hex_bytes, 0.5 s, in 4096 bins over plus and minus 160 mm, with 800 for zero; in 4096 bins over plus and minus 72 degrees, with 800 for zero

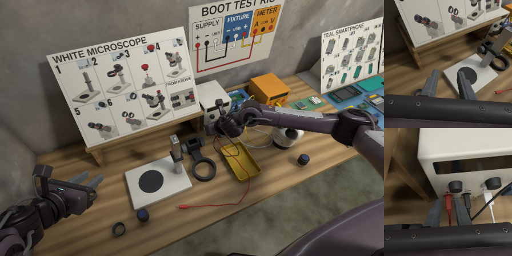R 72 704 597, -27 74 62, 92 0 40, 25. L -283 533 271, 18 59 79, 98 0 -22, 35. Base. Camera 762, -1 77 64, 100 1 0

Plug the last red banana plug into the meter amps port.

66660047A89777B6D1BFA8018057FB800800800AF6800800800
